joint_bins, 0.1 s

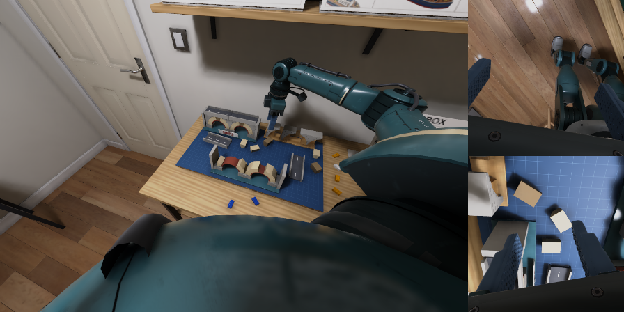R joints 67 60 -67 79 80 -89 137, 508 -412 992, 2 3 -100, -86 50 0, 53. L joints 147 75 -121 130 -64 101 -127, 300 301 1193, 0 0 -100, 0 -100 0, 110. Torso joints 486. Base. Head -26 50. Camera 98 -34 1409, 57 -28 -77, -44 -90 0

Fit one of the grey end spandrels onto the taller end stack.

128 126 130 117 130 130 126 123 128 128 128 128 128 128 128 255 128 128 128 128 128 128
